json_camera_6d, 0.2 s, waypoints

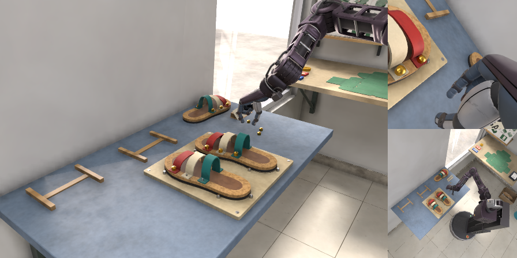R 171 -25 1061, 1 86 52, -91 -20 35, 13, tips 12 22 104, 13 57 105, 5 37 62, -8 34 55, -18 33 50. Base. Camera 513, 2 -90 -44
{"arm": {"position": [0.171, -0.025, 1.061], "rotation": [-0.407, 0.474, -0.781, -0.914, -0.204, 0.352], "gripper": 0.013, "thumb": [0.012, 0.022, 0.104], "index": [0.013, 0.057, 0.105], "middle": [0.005, 0.037, 0.062], "ring": [-0.008, 0.034, 0.055], "little": [-0.018, 0.033, 0.050]}, "base": [0.000, 0.000, 0.000]}

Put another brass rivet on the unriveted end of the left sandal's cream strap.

{"arm": {"position": [0.205, -0.024, 1.100], "rotation": [-0.383, 0.485, -0.786, -0.924, -0.196, 0.329], "gripper": 0.012, "thumb": [0.013, 0.022, 0.104], "index": [0.013, 0.057, 0.105], "middle": [0.005, 0.037, 0.061], "ring": [-0.008, 0.034, 0.055], "little": [-0.018, 0.033, 0.050]}, "base": [0.000, 0.000, 0.000]}
